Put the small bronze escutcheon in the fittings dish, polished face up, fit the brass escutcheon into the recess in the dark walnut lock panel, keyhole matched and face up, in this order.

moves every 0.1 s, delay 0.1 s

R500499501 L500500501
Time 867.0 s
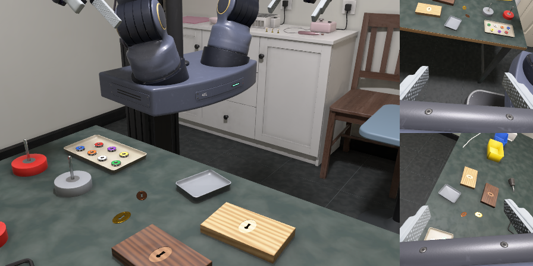C523 R454521440565558452466466412110e444452533 L556529508447562442421490561110e556454603

R500501500
R500505498502502501500
R500512494505504502500
R499521491508506503500
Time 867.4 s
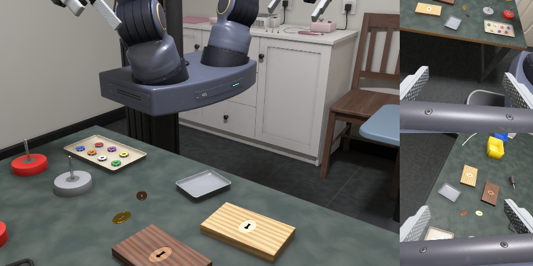C523 R454524439563561452464468412110e444452531 L556529508447562442421490561110e556454603

R499529488510509504500
R499536486512512505500
R498542485513514506500
R498547485514516507500
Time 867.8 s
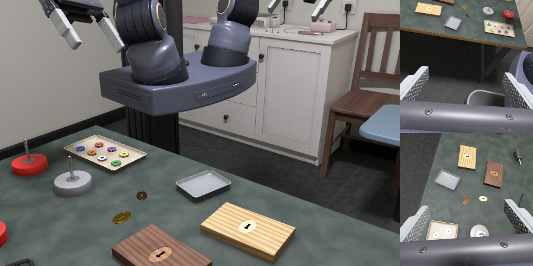C523 R454539433551573454451480415110e443451520 L556529508447562442421490561110e556454603

R498550485513518508500
R499549486510519507500
R501549488509519507500
R503546490506519506500
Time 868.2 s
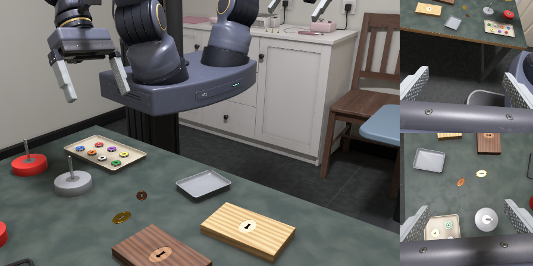C523 R454562426530585457431488428110e441453504 L556529508447562442421490561110e556454603

R506542491503519504500e492513461
R509538492500519501500e489516462
R511532492498518499500e488518465 L499499501
R514527493497516498500e488519467
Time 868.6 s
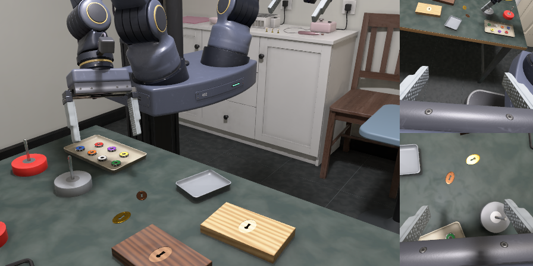C523 R457577423516587454416488447110e438458491 L556529508447562442421490561110e556454603

R516521494495515496500e488520470
R517514494493514493500e488519474
R516510496493513492500e488518478
R515506497494511493500e490517482
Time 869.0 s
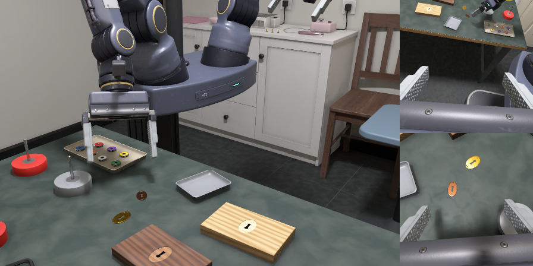C523 R465586419511581443405493470110e431468475 L556529508447562442421490561110e556454603

R512503497495509493500
R509501498496506494500
R506500499497504496500
R504499500498502498500
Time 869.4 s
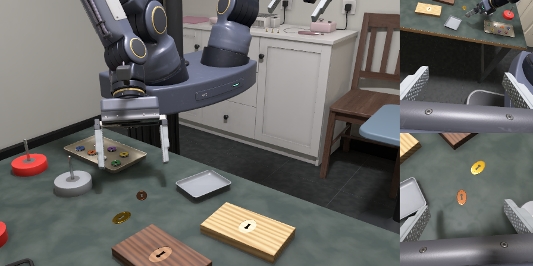C523 R469588418512577437402499481110e429473471 L556529508447562442421489561110e556454603

hold
hold
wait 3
R499498502
hold
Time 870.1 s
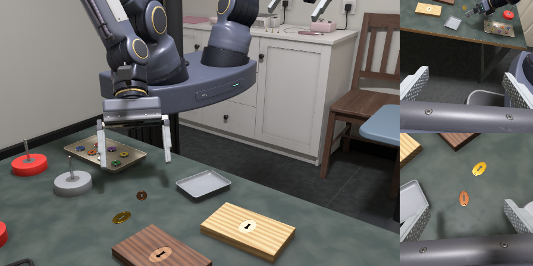C523 R469587418512576437402500481110e428474470 L556529508447562442421489561110e556454603

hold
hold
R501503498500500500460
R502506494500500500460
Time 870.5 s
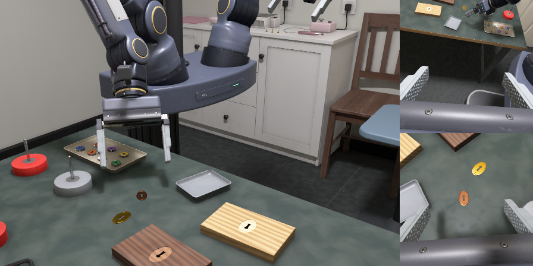C523 R469588418512576437402500481110e428474470 L556529508447562442421490561110e556454603

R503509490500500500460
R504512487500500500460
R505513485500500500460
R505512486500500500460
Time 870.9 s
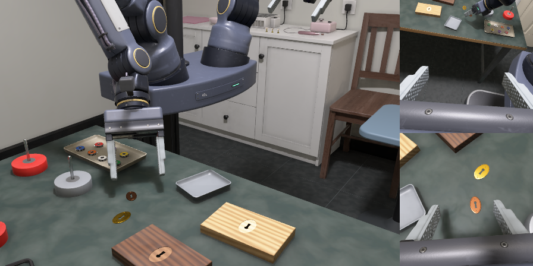C523 R471593412512577437402500481064e428480464 L556529508447562442421490561110e556454603

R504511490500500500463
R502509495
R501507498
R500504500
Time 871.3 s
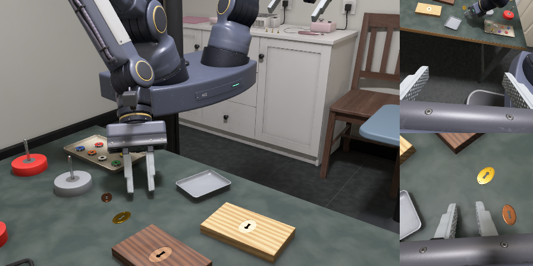C523 R472598409512577437402500481027e428485459 L556529508447562442421490561110e556454603

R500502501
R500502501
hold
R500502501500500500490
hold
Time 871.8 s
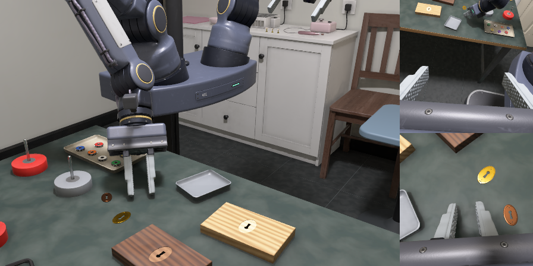C523 R472598409512576436402500481027e428486459 L556529508447562442421490561110e556454603

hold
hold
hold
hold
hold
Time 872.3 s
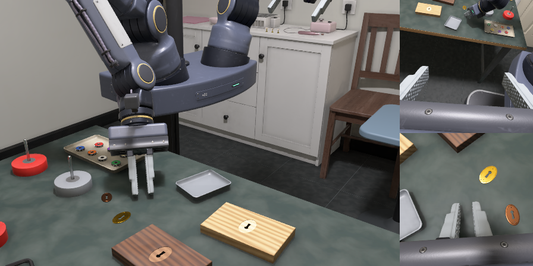C523 R473598409512576436402500481017e428486459 L556529508447562442421489561110e556454603

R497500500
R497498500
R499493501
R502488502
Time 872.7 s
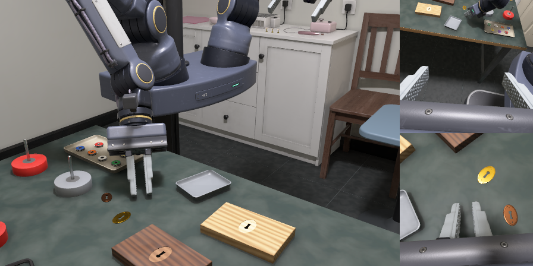C523 R472597409512576437402500481017e428485460 L556529507447562442421489561110e556454603

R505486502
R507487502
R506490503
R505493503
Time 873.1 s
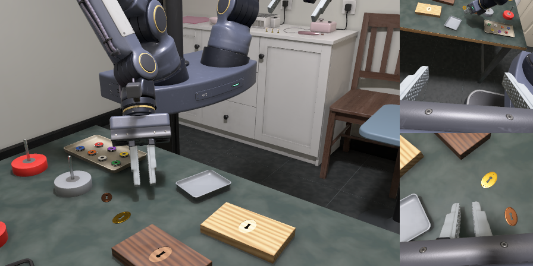C523 R475592409512576437402500481017e431480462 L556529508447562442421489561110e556454603

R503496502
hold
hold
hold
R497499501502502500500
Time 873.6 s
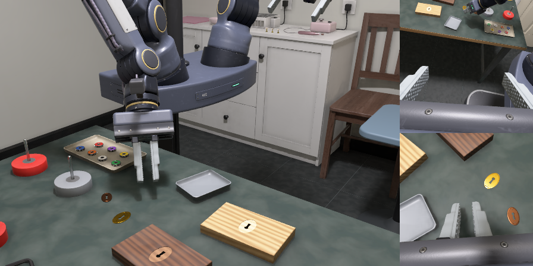C523 R476591410512577437402500481017e432479462 L556529508447562442421490561110e556454603

R495498500504504500504
R492497500506507500500
R489497501507509501508
R486496500509511501500
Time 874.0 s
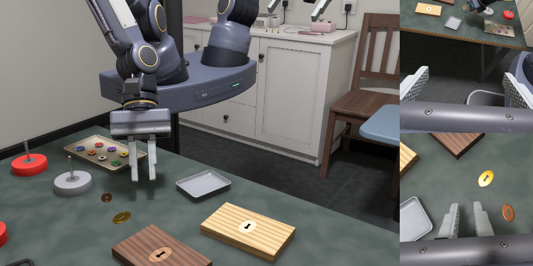C523 R473591409506582442400500491025e436475465 L556529508447562442421490561110e556454603

R484496500511511501500
R484497501512507501500
R485498500512502501500
R485500500512498500500e491501502
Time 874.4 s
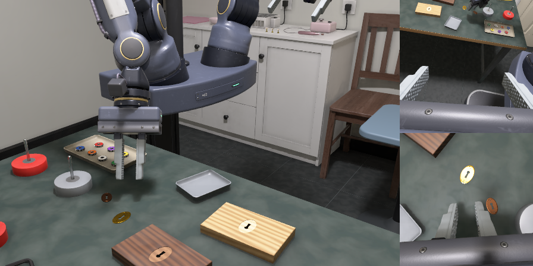C523 R466589409499590457400499501025e441470468 L556529508447562442421490561110e556454603

R484503501512494500503e477509499
R484504501512491500500
R486504501509489500500
R489505501505489500500
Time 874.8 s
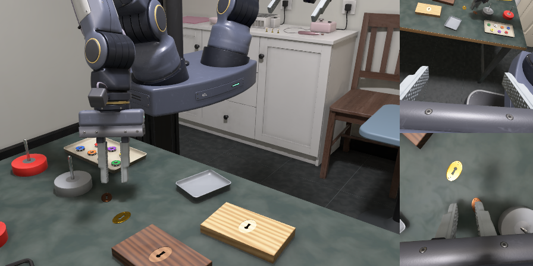C523 R459591408503596472401500489026e431474467 L556529508447562442421489561110e556454603

R492505501502491500500
R493504501501493500500
R495502501500495500500
R497501502500497500500
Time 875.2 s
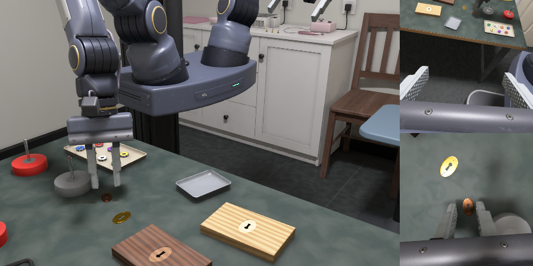C523 R456593408506597475402500478028e427477467 L556529508447562442421489561110e556454603

hold
R499500501500499500500
hold
hold
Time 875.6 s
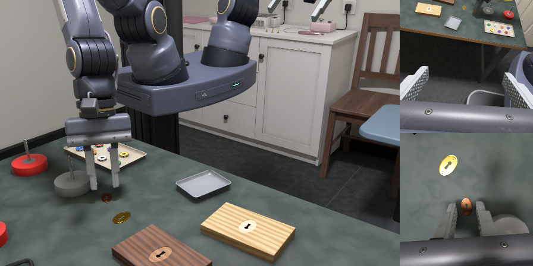C523 R456594408506597475403500477028e427477467 L556529508447562442421489561110e556454603

hold
R501502500
R501506498
R501509497
R500510498500501500500
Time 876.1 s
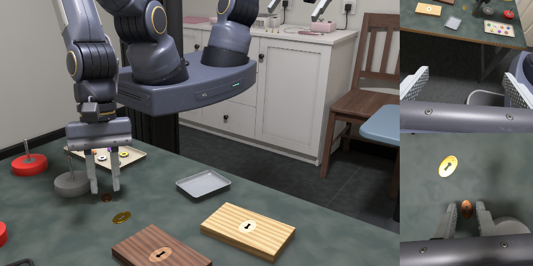C523 R456596407506597475403500477028e427479465 L556529508447562442421489561110e556454603

R500507500
R500504501
R500503501
hold
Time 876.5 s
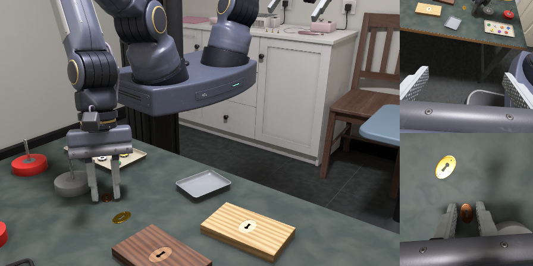C523 R456599407506597475403500477028e427481463 L556529508447562442421490561110e556454603

R500501501
hold
R500501501500500500489
hold
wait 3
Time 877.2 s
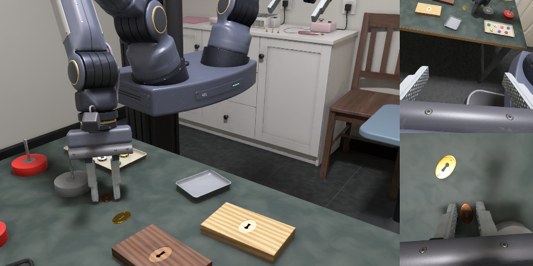C523 R456599407506597475403500478019e427481463 L556529508447562442421489561110e556454603

hold
R500500501
R500499501500500500497
R500495501
R501490501
R503486502
R506486502
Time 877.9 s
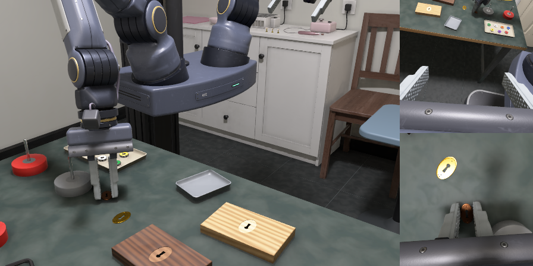C523 R457596407506597475403500478019e427479465 L556529508447562442421490561110e556454603

R507488502
R507492502
R504495502
hold
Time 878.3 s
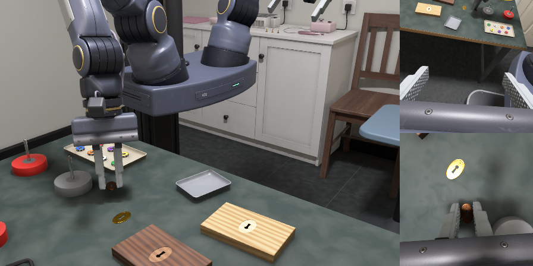C523 R460592407506597475403500477019e429477466 L556529508447562442421489561110e556454603

hold
R500499501
hold
R504498501499501500500
R510497503499503500500
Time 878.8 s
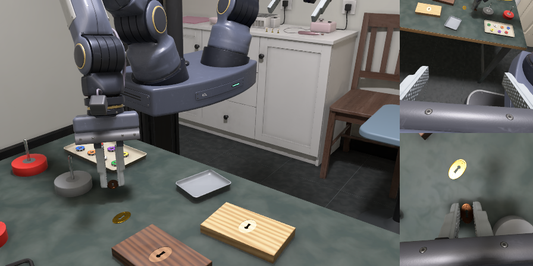C523 R460592407506597475402500478019e429477466 L556529508447562442421490561110e556454603

R519496505500506500500
R528494506500509500500
R535493507500511500500
R542494508500513500500
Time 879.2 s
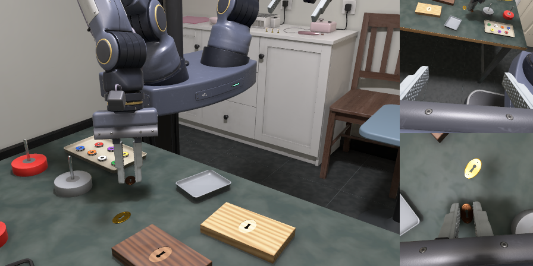C523 R472590409503597474400500490019e437475465 L556529508447562442421489561110e556454603

R545496509500514500500
R547499510500514500500
R543503509500513500500
R535507507500511500500
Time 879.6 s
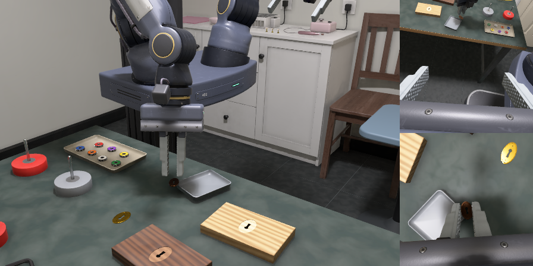C523 R491590413497597474401500511016e450476460 L556529508447562442421490561110e556454603

R523507505500507500500
R509503503
hold
hold
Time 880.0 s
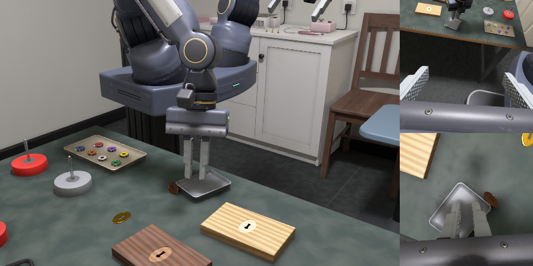C523 R497592414495597475401500517016e455478457 L556529508447562442421490561110e556454603

R498499500498499500491
R497499500495498500500
R495498500492496501500
R493497500490495501500
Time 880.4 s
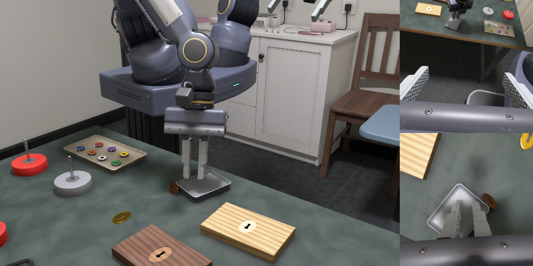C523 R496592414496595468401500514012e456476459 L556529508447562442421489561110e556454603

R491497499488494501500
R490497499486493501500
R490497499486492501500
R491497499486492501500
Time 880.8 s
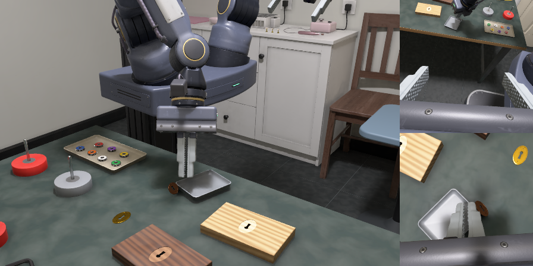C523 R492591413499587450400500503005e457473462 L556529508447562442421489561110e556454603

R491498499488490500500
R493499499490488499500
R494500498492486499500
R495502499493485499500
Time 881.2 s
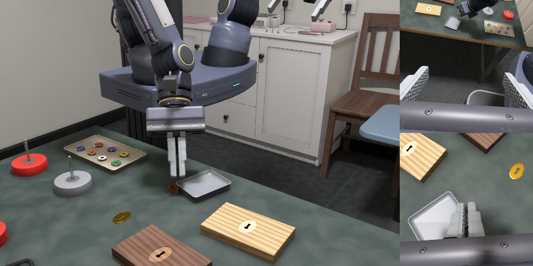C523 R489591412509578438401500486005e451475461 L556529508447562442421489561110e556454603

R495503499495484498500
R495502499495484498500
R496501500496486499500
R497501501497488499500
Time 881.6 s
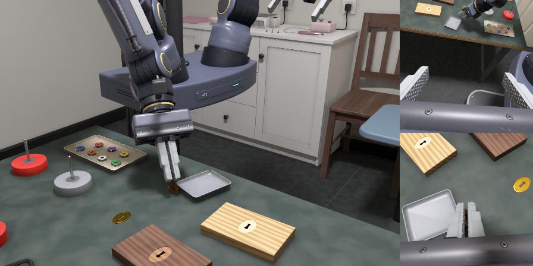C523 R487592412525573437407501464005e441478460 L556529508447562442421489561110e556454603

R497501500497491499500
R497500500497494499500
R499499500498495500500
hold
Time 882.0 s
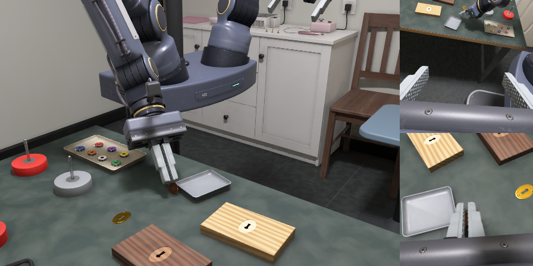C523 R486593412532571437411500454005e435480460 L556529508447562442421489561110e556454603

R500500501500499500500
hold
hold
hold
R500501501
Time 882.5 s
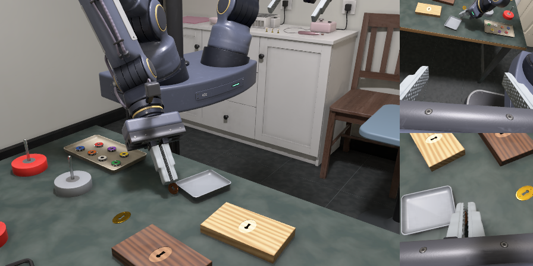C523 R486593412533571438412500453005e435481460 L556529508447562442421489561110e556454603

R500503501
R499504501
R499504501
R499504500
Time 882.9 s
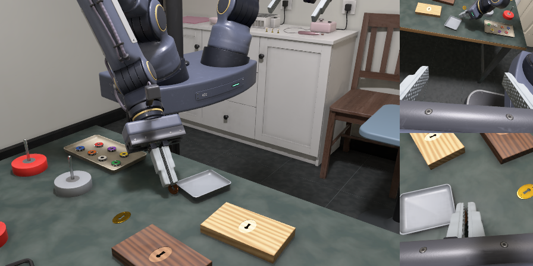C523 R486595412533571438412500453005e435482458 L556529508447562442421490561110e556454603

R499504500
R499504500
R499505500
R499506500500500500500
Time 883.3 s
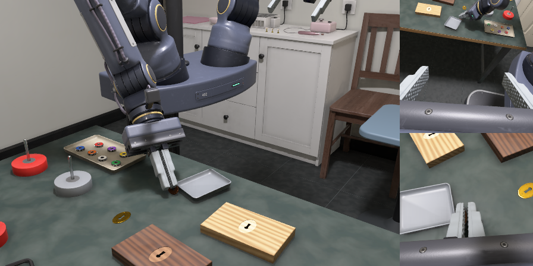C523 R486596412533571437412500453005e434484457 L556529508447562442421490561110e556454603

R499505500
R498501500
R497501500
R495501498
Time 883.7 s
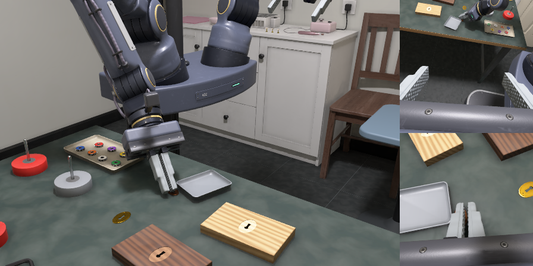C523 R485597411534570437412500453005e433486456 L556529508447562442421489561110e556454603

R493501496
R491501495
R491501495
R492501496
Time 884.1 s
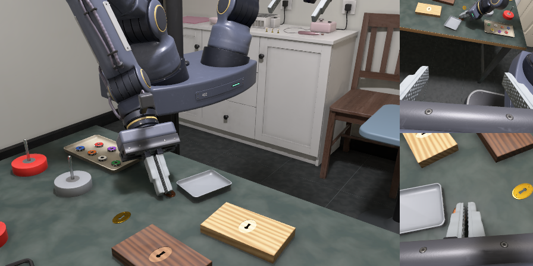C523 R482597409534570437412500453005e431486457 L556529508447562442421489561110e556454603

R494500497
R496499498
R498496500500500500515
R499492502
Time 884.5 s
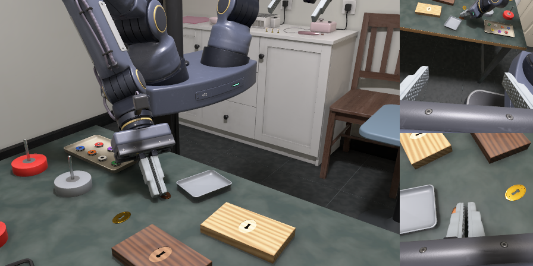C523 R481597408533571437412500453005e430485458 L556529508447562442421489561110e556454603

R501489504500500500522
R503489507
R504491508
R502494505
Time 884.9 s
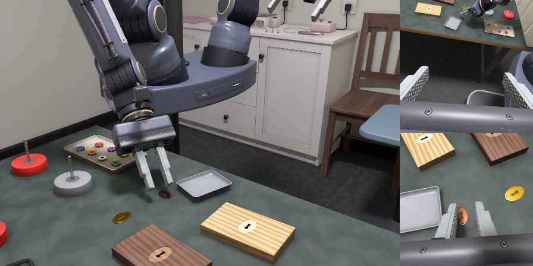C523 R482593410533571438412500453027e431481461 L556529508447562442421490561110e556454603

R501497503
R500498501
hold
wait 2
R502502500500497500500
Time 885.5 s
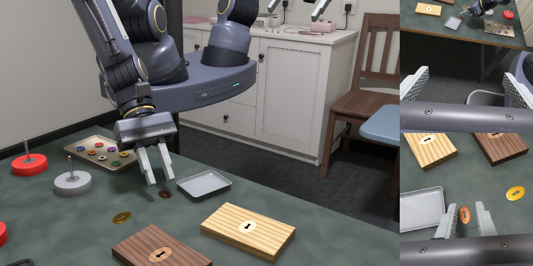C523 R482592410533571438412500453027e431481461 L556529508447562442421489561110e556454603

R503505500500493500500
R504508500500492500500
R504509501500492500500
R502508501500495500500
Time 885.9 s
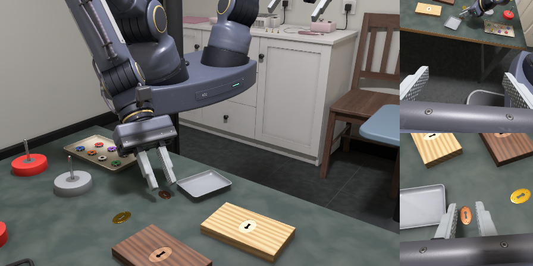C523 R484595410539571441417500445027e428485460 L556529508447562442421490561110e556454603

R501506501500498500500
R500504501
R500502501
hold
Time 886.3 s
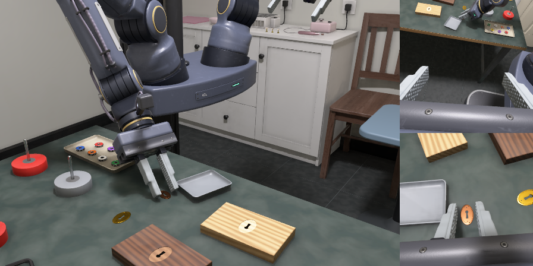C523 R484598410541571442419500442027e427487458 L556529508447562442421490561110e556454603

R499501501500500500490
hold
hold
hold
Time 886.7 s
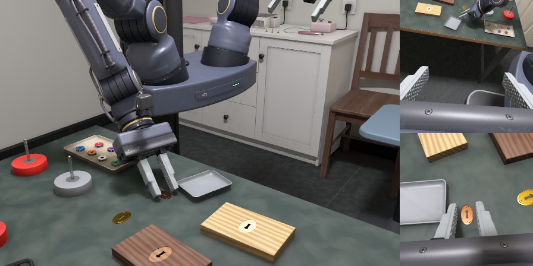C523 R484598410541570442419500442019e426487458 L556529508447562442421489561110e556454603

hold
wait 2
R500499501
R500497501
R501492501
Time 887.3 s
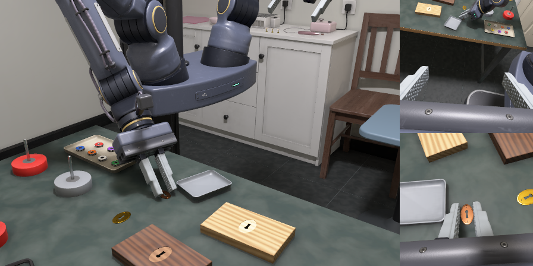C523 R484598410541571442419500442019e427487459 L556529508447562442421489561110e556454603

R502488502
R504486502
R506487503
R507490503
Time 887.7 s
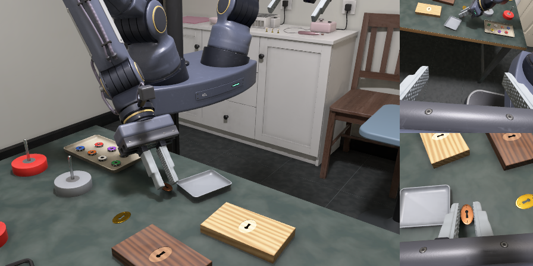C523 R486592410541571442419500442019e429482461 L556529508447562442421490561110e556454603

R505493503
R503496502
hold
hold
